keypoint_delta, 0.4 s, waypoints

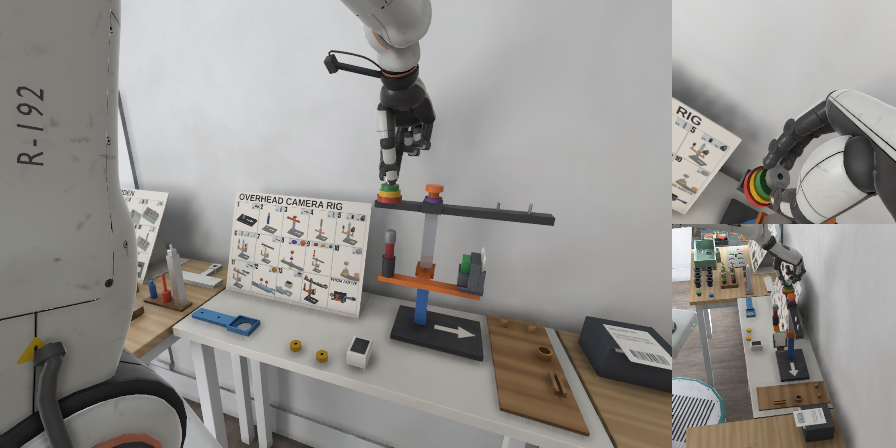R 121 99 663, 0 100 1, 37 -1 93, 19, tips 12 44 176, 40 79 178, 16 90 177, -14 59 88, -31 57 80. Camera 481, 0 31 95, 100 -1 0

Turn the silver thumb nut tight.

R500500500505500511496501489t514515496i492499498m492488497r500500500l500500500
